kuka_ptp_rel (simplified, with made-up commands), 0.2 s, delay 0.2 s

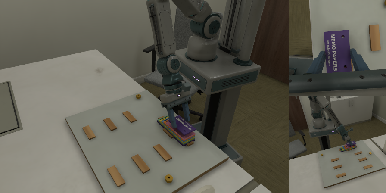R joints -5 44 34 129 17 3 93, 360 310 89, -6 42 -90, 99 16 0, 57. Torso joints 549. Base. Camera 754 865 645, -33 -77 -55, -92 40 0

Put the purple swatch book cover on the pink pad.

PTP_REL {A1 -0.06, A2 0.42, A3 -0.08, A4 -0.05, A5 -0.06, A6 -0.34, A7 -0.13}
GRIP(49.0)
